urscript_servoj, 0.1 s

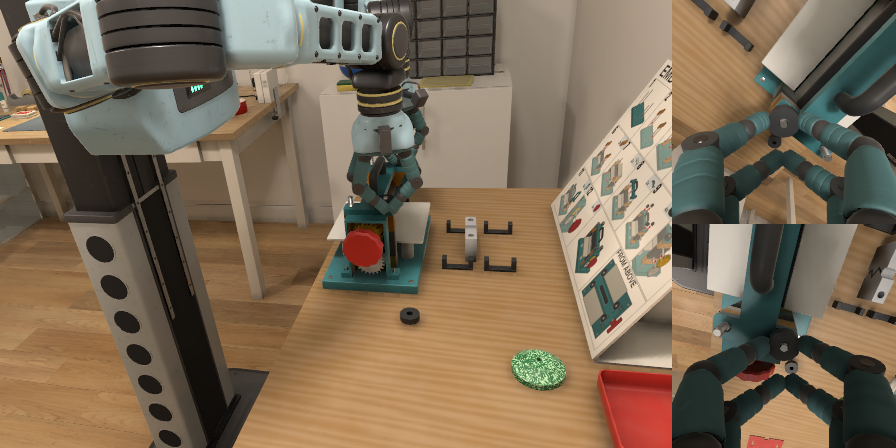R joints 103 37 -107 111 -84 78 -123, 424 -106 942, 0 0 -100, 97 26 0, 20, tips 18 -18 130, 19 18 131, -19 7 127, -19 -5 126. L joints 84 38 -86 114 -95 92 -64, 409 94 942, 0 0 -100, -76 -65 0, 20, tips 18 18 130, 19 -19 130, -19 -6 126, -19 5 126. Torso joints 693. Base. Camera 546 -757 1257, -26 85 -46, 96 24 -10
servoj([1.7990, 0.6461, -1.8720, 1.9431, -1.4661, 1.3567, -2.1444]) # right
rq_move(208) # right
set_thumb([0.018, -0.018, 0.130]) # right
set_index([0.019, 0.018, 0.131]) # right
set_middle([-0.019, 0.007, 0.127]) # right
set_ring([-0.019, -0.005, 0.126]) # right
servoj([1.4610, 0.6600, -1.5083, 1.9829, -1.6521, 1.5980, -1.1179]) # left
rq_move(209) # left
set_thumb([0.018, 0.018, 0.130]) # left
set_index([0.019, -0.019, 0.130]) # left
set_middle([-0.019, -0.006, 0.126]) # left
set_ring([-0.019, 0.005, 0.126]) # left
set_torso([0.693])
set_base([0.000, 0.000, 0.0000])

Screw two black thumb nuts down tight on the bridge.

servoj([1.8343, 0.6451, -1.9051, 1.9838, -1.4484, 1.3352, -1.4165]) # right
rq_move(242) # right
set_thumb([0.018, -0.011, 0.129]) # right
set_index([0.019, 0.007, 0.128]) # right
set_middle([-0.019, 0.010, 0.129]) # right
set_ring([-0.019, -0.008, 0.128]) # right
servoj([1.4768, 0.6591, -1.5220, 1.9460, -1.6496, 1.5891, -1.8418]) # left
rq_move(243) # left
set_thumb([0.018, 0.011, 0.128]) # left
set_index([0.019, -0.004, 0.125]) # left
set_middle([-0.019, -0.005, 0.126]) # left
set_ring([-0.019, 0.004, 0.126]) # left
set_base([0.000, 0.000, 0.0002])
